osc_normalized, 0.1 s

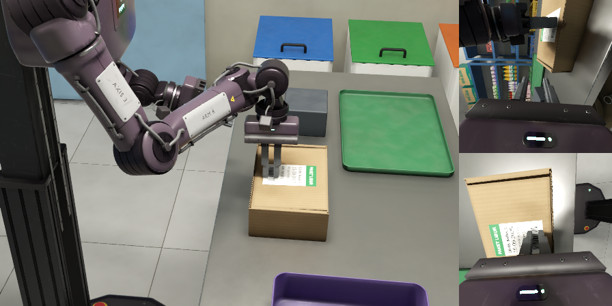R 422 -3 86, 3 -17 -98, -100 0 -3, 12. L 320 123 145, 96 0 -28, -28 0 -96, 30. Base. Camera 456 -1210 944, -9 83 -56, 99 10 0

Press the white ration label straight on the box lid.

[0.000, 0.002, 0.052, -0.004, -0.022, 0.000, 0.79, 0.000, 0.000, 0.000, 0.000, 0.000, 0.000, 0.45, 0.000, 0.000, 0.000]
